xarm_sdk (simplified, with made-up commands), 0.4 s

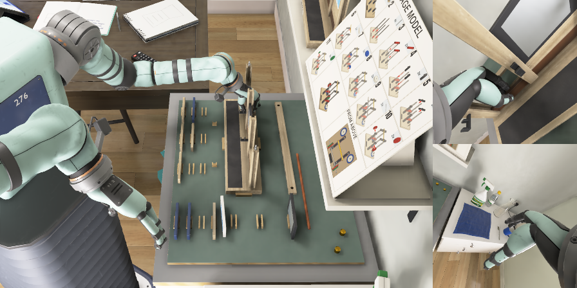R 431 -54 453, 0 0 -100, 100 0 0, 81, tips 13 -10 103, 18 89 104, 3 90 105. L 278 634 49, -4 3 -100, -85 -53 2, 3, tips 12 -31 104, 18 -47 105, 3 -47 104. Base. Camera 746 -316 1106, -34 56 -76, 85 53 0
right.set_servo_cartesian([430.6, -54.5, 453.4, 179.9, 0.0, 90.0])
right.set_gripper_position(850)
right.move_thumb(12.6, -10.3, 103.3)
right.move_index(17.8, 89.0, 104.3)
right.move_middle(3.4, 89.6, 105.3)
left.set_servo_cartesian([278.3, 634.0, 49.3, 179.0, 2.4, -58.2])
left.set_gripper_position(32)
left.move_thumb(12.5, -31.4, 103.9)
left.move_index(17.6, -46.6, 105.5)
left.move_middle(3.0, -47.4, 104.4)
base.move(0.0, 0.0, 0.0)

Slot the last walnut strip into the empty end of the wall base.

right.set_servo_cartesian([430.7, -54.4, 453.4, 179.9, 0.0, 90.0])
left.set_servo_cartesian([278.3, 634.3, 48.4, 179.0, 2.4, -58.2])
left.set_gripper_position(48)
left.move_thumb(12.4, -30.1, 104.0)
left.move_index(17.4, -48.2, 105.4)
left.move_middle(3.0, -48.5, 104.5)
base.move(0.1, -0.1, 0.0)
